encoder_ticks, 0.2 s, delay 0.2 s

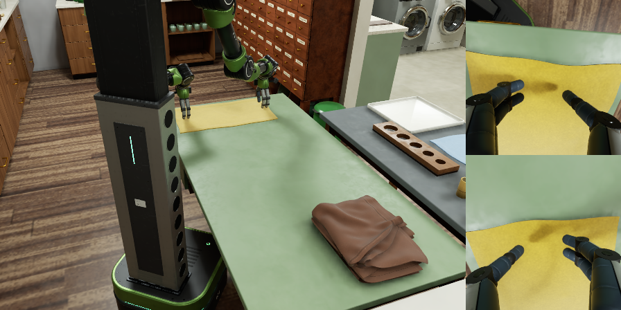R joints 8 27 55 32 -55 123, 665 -252 840, -1 -2 -100, -80 -60 2, 60, tips 0 -39 145, 12 38 147, -12 38 146. L joints -33 -7 98 -37 -78 -106, 416 80 840, -1 -1 -100, 80 60 -2, 60, tips 0 39 145, 12 -38 146, -12 -38 147. Torso joints 733. Base. Camera -1207 -729 1687, 81 28 -52, 32 -95 0
2134,2350,2668,2413,1417,3446,60,0,-39,145,12,38,147,-12,38,146,1674,1964,3164,1624,1163,837,60,0,39,145,12,-38,146,-12,-38,147,733,0,0,2048

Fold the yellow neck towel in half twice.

2134,2361,2618,2429,1451,3419,61,0,-40,145,12,38,147,-12,38,146,1676,1963,3135,1620,1190,855,60,0,38,145,12,-38,146,-12,-38,147,733,0,0,2048
